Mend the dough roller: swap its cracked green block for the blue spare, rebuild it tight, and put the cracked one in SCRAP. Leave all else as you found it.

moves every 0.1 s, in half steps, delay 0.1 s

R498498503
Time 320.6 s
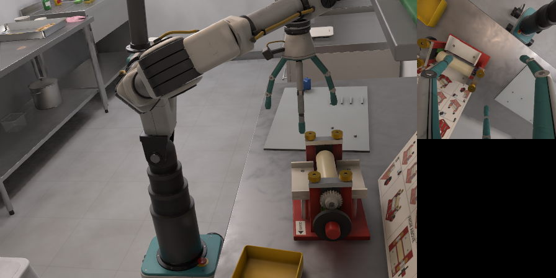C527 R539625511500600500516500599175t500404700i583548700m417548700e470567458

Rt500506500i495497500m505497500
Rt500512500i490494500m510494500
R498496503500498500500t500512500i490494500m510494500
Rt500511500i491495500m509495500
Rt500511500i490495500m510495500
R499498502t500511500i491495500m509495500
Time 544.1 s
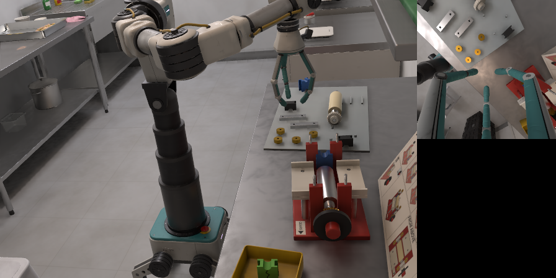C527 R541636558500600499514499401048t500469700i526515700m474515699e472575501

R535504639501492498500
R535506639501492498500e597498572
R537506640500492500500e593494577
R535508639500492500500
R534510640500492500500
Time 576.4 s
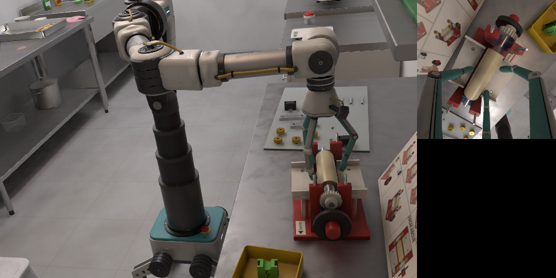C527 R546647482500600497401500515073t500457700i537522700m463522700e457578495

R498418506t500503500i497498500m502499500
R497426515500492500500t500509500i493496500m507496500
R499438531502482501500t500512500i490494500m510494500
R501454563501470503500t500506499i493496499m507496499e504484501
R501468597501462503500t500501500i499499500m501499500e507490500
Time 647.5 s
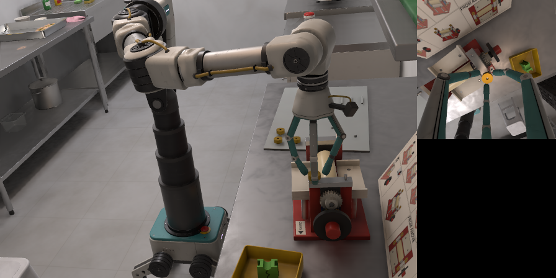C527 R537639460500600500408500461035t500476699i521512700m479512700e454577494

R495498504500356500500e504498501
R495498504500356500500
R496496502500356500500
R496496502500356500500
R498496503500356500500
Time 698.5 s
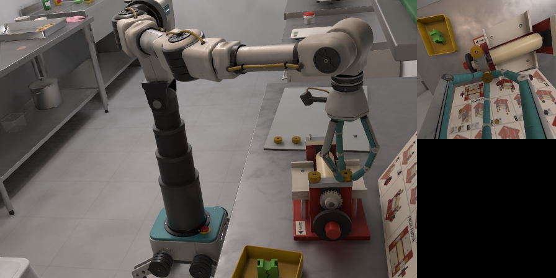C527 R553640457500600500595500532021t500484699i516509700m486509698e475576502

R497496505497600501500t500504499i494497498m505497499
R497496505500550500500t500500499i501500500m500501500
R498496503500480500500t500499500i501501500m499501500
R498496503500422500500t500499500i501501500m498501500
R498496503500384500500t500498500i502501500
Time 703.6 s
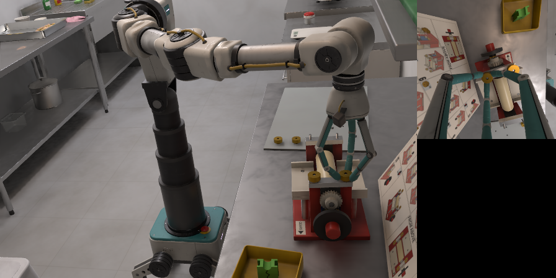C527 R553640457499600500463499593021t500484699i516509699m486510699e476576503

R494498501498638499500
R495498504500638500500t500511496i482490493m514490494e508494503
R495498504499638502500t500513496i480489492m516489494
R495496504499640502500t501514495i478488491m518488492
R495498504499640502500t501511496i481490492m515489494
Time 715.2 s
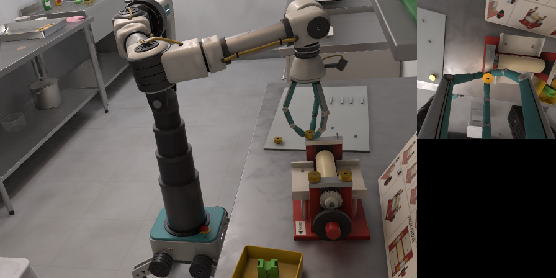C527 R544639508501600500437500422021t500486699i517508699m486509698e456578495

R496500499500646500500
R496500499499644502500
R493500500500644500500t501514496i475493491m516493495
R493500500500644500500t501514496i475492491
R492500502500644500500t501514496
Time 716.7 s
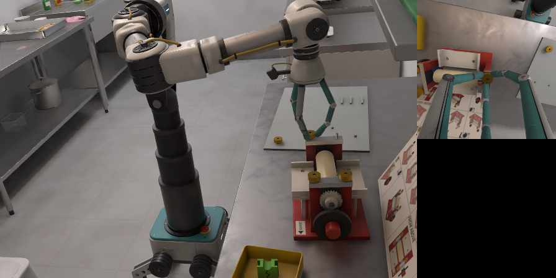C527 R543639507501600500563500578021t500486699i515509699m484508699e455578495

R498500506500578500500t500499500i499500500m500499500
R498500506500514500500i500501500m499500500
R499500504500444500500t500498500i501501500m499500500
R501498503500394500500t500498500i501501500m499501500
R501496503500366500500t500498500i502501500m499502500
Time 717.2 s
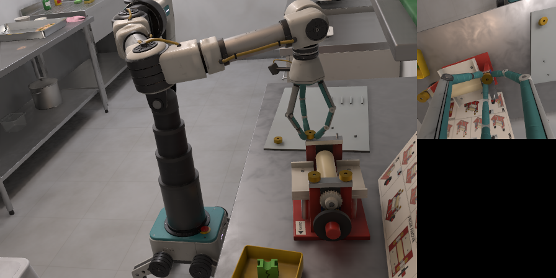C527 R543639507500600500579500561026t500484699i517511699m481508699e455578494

R501496503499358502500t500497500i503501500m498503500
R501496503499356502500i502501500m498501500
R501496503500356500500i500500499m500499500
R501496503500356500500t500497500i500499500m501500500e500496500
R501496503500356500500t500497500i501500500m501501500
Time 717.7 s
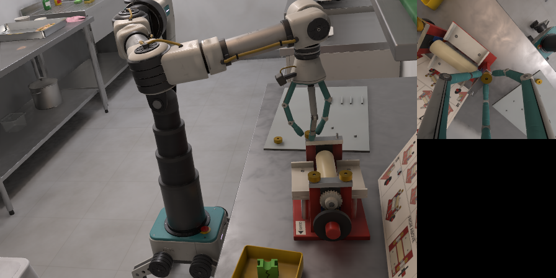C527 R544639507500600500479500598031t500480699i519511698m480510699e456578495

R499496504500356500500t500497500i501501501
R499498504500356500500i501501501m500501501
R499498504500356500500
R499496504500356500500
R499496504500356500500
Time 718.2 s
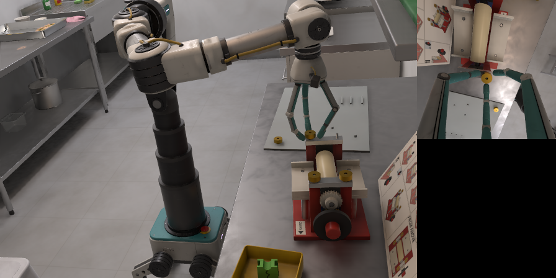C527 R544639507500600500409500541034t500477699i521512700m480511700e456578495

R499496504500356500500e500496500
R498496503500356500500
R498496503500354500500
R497496505500354500500
R498498503500356500500
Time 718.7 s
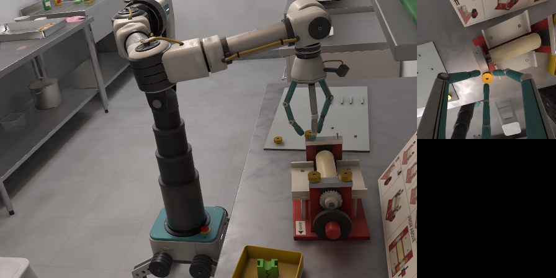C527 R544639507500600500419500442034t500477699i521512700m480511700e457577495

R498496503500356500500
R496496502500356500500
R496496502500356500500e494498498
R496496502500356500500
R498496503500356500500
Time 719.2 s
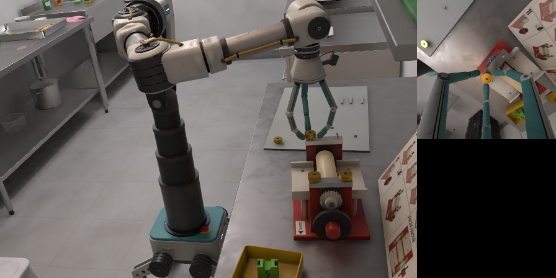C527 R544639507500600500510500400034t500477699i521512700m480511700e456578495

R498496503500356500500
R499498502500356500500
R497498501500378500500t500504501i495497500m505497500
R497496501500420500500
Rt500505500i495497500m505497500
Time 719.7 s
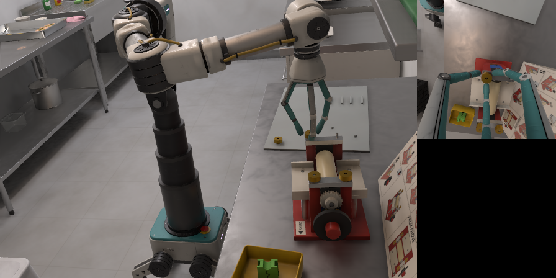C527 R544639507500600500590500457027t500480700i517510700m483509700e456578495

Rt500506500i495497500m505497500
Rt500506500i499499500m501500500
Rt500504499i494496498m507497498
R499498504t500510496i486491494m515492494
Rt500515493i478487490m522488490
Rt500516493i478487490m523488490
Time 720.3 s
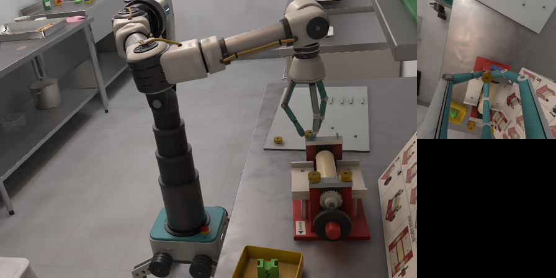C527 R543639507500600500592500462022t500483700i516509700m485508700e456578495

Rt500516494i478488491m522489491
R499496504500524500500
R499496504500568500500i479488491e500496500
R499496504500610500500
R501496506500634500500
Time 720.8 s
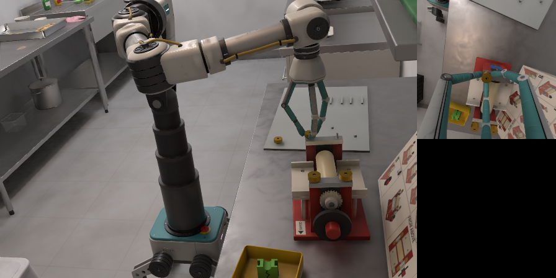C527 R543639507500600500586500450021t500484699i515509699m485507699e456578495

R501496506500642500500
R501496506500644500500
R501496506500644500500e500500500
R502496504498644499500
R502496504498644499500
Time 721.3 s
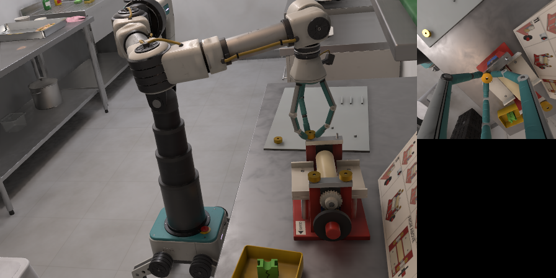C527 R544639507500600500505500400021t500484698i515509699m485507699e456578495

R502496504498644499500
R501496503500644500500
R502496501501646498500t500514496i479487491m523490491e498498499
R502496501498646499500
R500496500498646499500
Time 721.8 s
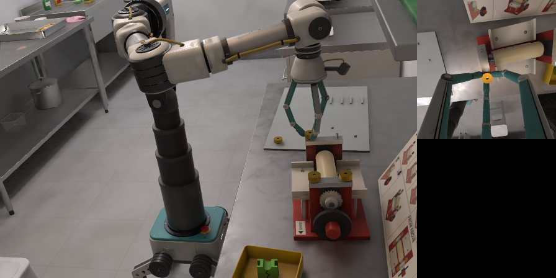C527 R544639508500600500411500455021t500485698i515510699m486509699e457577495

R500496500498644499500
R500496500500644500500
R498496499500644500500
R497496501500646500500
R497496501498646499500i477488491m521487491e494498498
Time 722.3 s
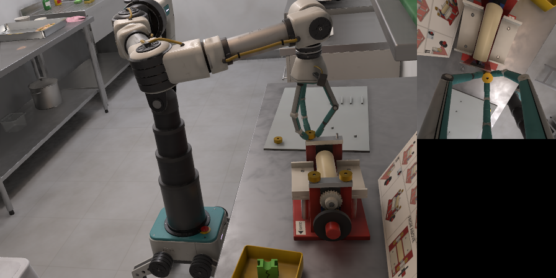C527 R544639507500600500411500545021t500485699i516509699m487509699e457578495

R497496501498644499500
R497496501498644499500
R496496502500644500500
R496496502500644500500i476489491m521488491
R496496502500644500500
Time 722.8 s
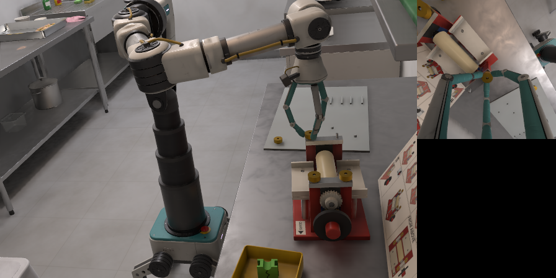C527 R544639507500600500494500600021t500484699i516509699m486508699e456578495

R495496504500646500500e494498498
R497496505498646499500
R497496505500622500500t500507498i488494496m511494496
R499496504500578500500t500499500i500499500m501500500
R499496504500512500500i501500500m499501500
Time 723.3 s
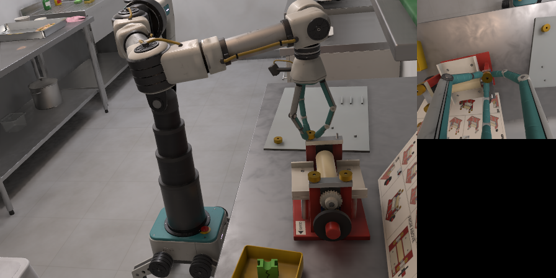C527 R544639507500600500586500551022t500483699i516510699m485508699e456578495

R499496504500444500500t500499500i501501500m499501500
R498498503500394500500t500499500i501502500m499501500
R499498502500368500500t500498500i502502500m498501500
R499498502500358500500t500495500i503502500m496503500
R501498503500356500500t500496500e500496500
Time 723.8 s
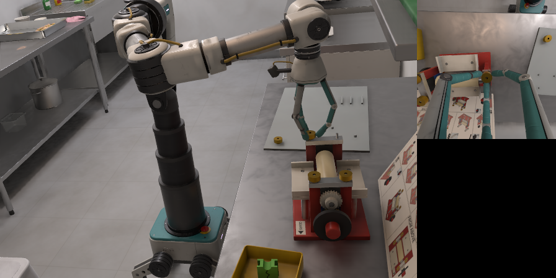C527 R544639507500600500559500581027t500481699i518511700m483510700e456578495

R501498503500356500500
R501496503500356500500i501500500
R501496503500356500500
R499496504500356500500
R499498504500356500500
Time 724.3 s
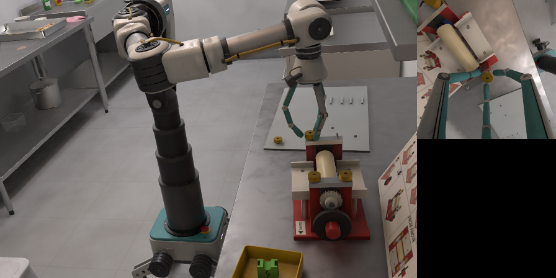C527 R544639507500600500460500591035t500477699i521512700m479512700e457578495

R499496504500356500500
R498496503500356500500e494496498
R498496503500354500500
R497496505500354500500
R497498505500356500500
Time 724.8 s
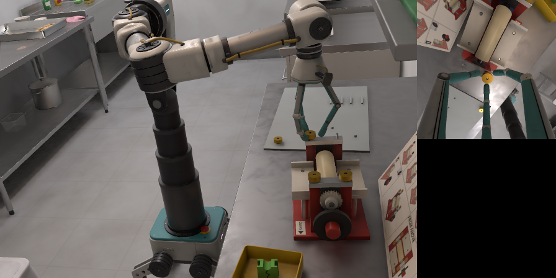C527 R544639507499600500401499511035t500477699i521512700m479512700e457577495

R498498506501356498500
R498498503501356498500
R498496503500356500500
R496498502500356500500e494496498
R497498505500356500500
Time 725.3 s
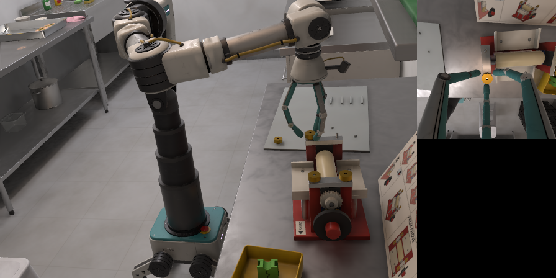C527 R544639507500600500441500419035t500477699i521512700m479512700e457578495

R495498504500356500500
R496496502500356500500
R497496501500356500500
R499496502500354500500
R499496502500354500500
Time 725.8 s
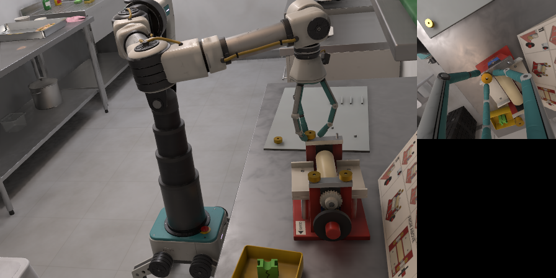C527 R544639507500600500549500413035t500477699i521512700m479512700e456577495

R496498502500378500500t500504501i495497500m505497500
R496498502500422500500t500504501
R498498503500462500500t500505500i495497500m505497500
Rt500507500i495497500m505497500
Rt500507499i499499499m501499499
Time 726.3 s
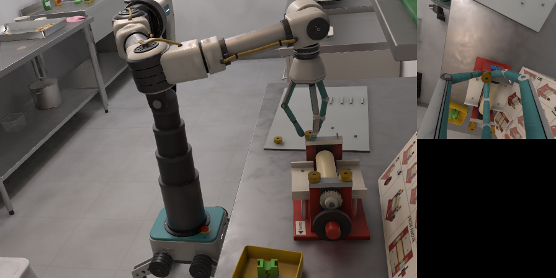C527 R544639507500600500592500461025t500481700i516510700m484509700e456578495

Rt500507498i492495497m509495497
Rt500512495i485491494m517491493
Rt500517493i478487491m523487490
R499496502500508500500
R498496503500546500500i480489492e500496500
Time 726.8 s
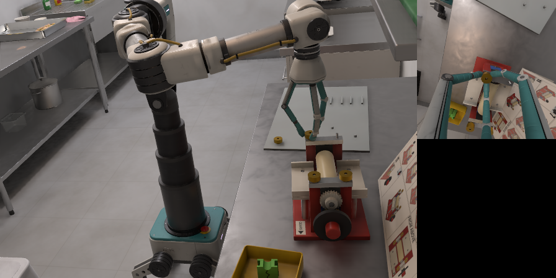C527 R544639507500600500592500461021t500484699i514508699m485508699e456578495

R498496503500592500500
R499496504500626500500t500513496i482492494m518489493
R499496504500640500500t500511497i484495495m515490495
R499496504500642500500m515490494
R499496504500644500500m515489494e504498501
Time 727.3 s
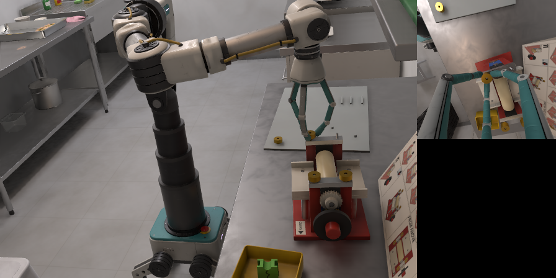C527 R544639507500600500545500410021t500484699i515508699m485510700e456578495

R501496503500644500500
R501496503500644500500
R501496503498644499500
R501496503498644499500
R501496503500644500500
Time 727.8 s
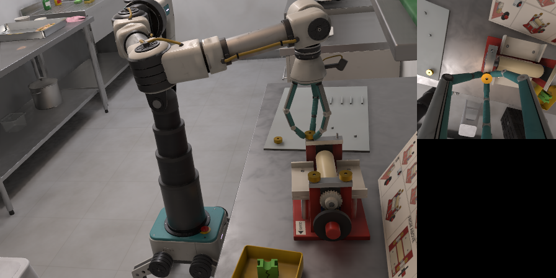C527 R544639507500600500437500422021t500484699i515509699m485509700e456578495

R501496503500646500500i483494494m517489493e500500500
R501496503500646500500
R501496503500646500500t500512496i481493493m519487492
R499496502500644500500t500513495i479492492m520486491
R499496502500644500500t500514495i477490491m522485491
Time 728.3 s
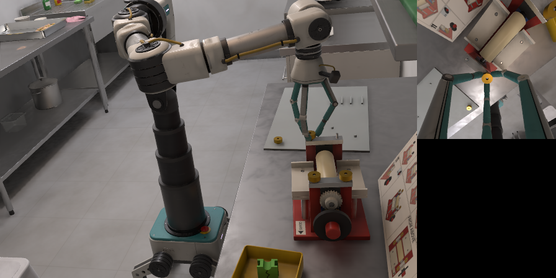C527 R544639507500600500400500506021t500485699i515509699m485510700e457578495

R498496503498644499500m522485490e498496499
R498496503498644499500i476491491m521485491
R498496503498644499500i477491491
R498496503500644500500
R499496504500646500500
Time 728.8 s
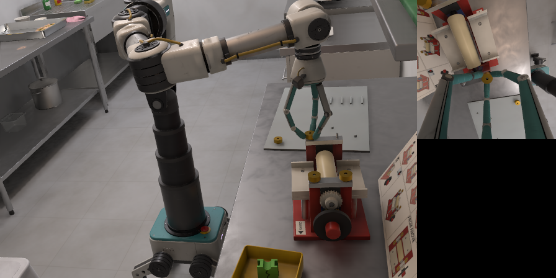C527 R544639507500600500464500593021t500485699i515509699m485510699e456578495

R499496504500646500500
R499496504500644500500i476492491
R499496504498644499500e496500499
R499496504498644499500
R499496504498638499500t500511497i482495494m516489494
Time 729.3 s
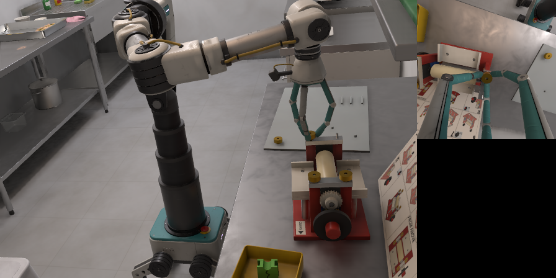C527 R544639507500600500554500584021t500484699i515509699m485509699e456578495

R501496503500600500500t500504499i494498498m506496498
R499496502500550500500t500500499i501500500m500501500
R499496502500478500500t500499500i501501500m499501500
R499496502500418500500t500499500i501502500m498501500
R499498502500378500500t500499500i501502500m498501500e498494499
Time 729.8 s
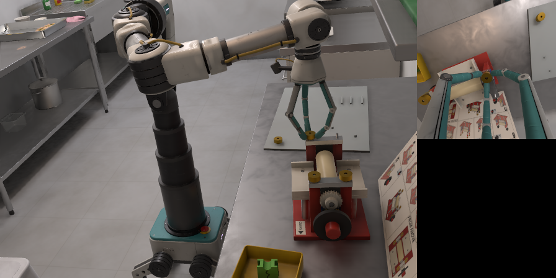C527 R544639507500600500584500554025t500481699i517509700m484510700e456578495

R500498500500360500500t500496500i504502500m496502500
R499498502500356500500i503502500
R501496503500356500500t500497500
R501496503500356500500
R501496503500356500500
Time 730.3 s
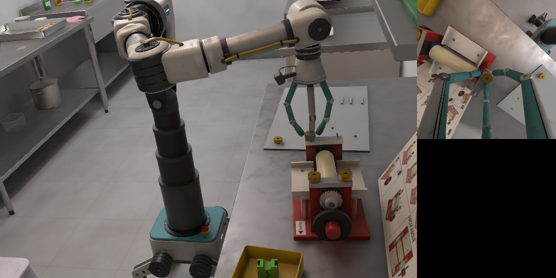C527 R544639507500600500490500599034t500477699i520512700m480512700e457578495

R499498504500356500500
R499498504500356500500
R499498504500356500500
R499496504500356500500e500498500
R498496503500356500500
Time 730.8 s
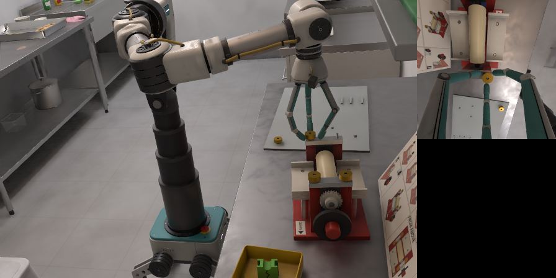C527 R544639507500600500414500550034t500477699i520512700m480512700e457578495

R497496505500356500500
R497496505500354500500
R497498505500354500500
R498496503500356500500e494496498
R497496505500356500500
